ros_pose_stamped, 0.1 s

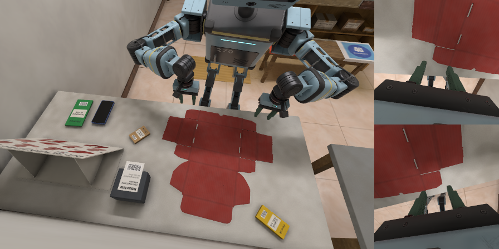R 484 -181 102, 0 9 -100, 0 -100 -9, 50. L 481 180 100, 0 -9 -100, 0 -100 9, 50. Base. Camera 1022 -70 770, -52 -11 -85, -23 97 1
right_pose: {position: {x: 0.4835, y: -0.1814, z: 0.1024}, orientation: {x: -0.999, y: -0.001, z: 0.000, w: 0.045}}
right_gripper: {position: 0.0503}
left_pose: {position: {x: 0.4807, y: 0.1800, z: 0.0997}, orientation: {x: 0.999, y: 0.002, z: 0.002, w: 0.043}}
left_gripper: {position: 0.0502}
base: {forward: 0.0000, left: 0.0000, turn_left: 0.000}

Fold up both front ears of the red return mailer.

right_pose: {position: {x: 0.4794, y: -0.1775, z: 0.0629}, orientation: {x: -0.999, y: -0.001, z: -0.002, w: 0.046}}
left_pose: {position: {x: 0.4784, y: 0.1722, z: 0.0618}, orientation: {x: 0.999, y: 0.002, z: 0.002, w: 0.044}}
base: {forward: 0.0000, left: -0.0001, turn_left: 0.000}
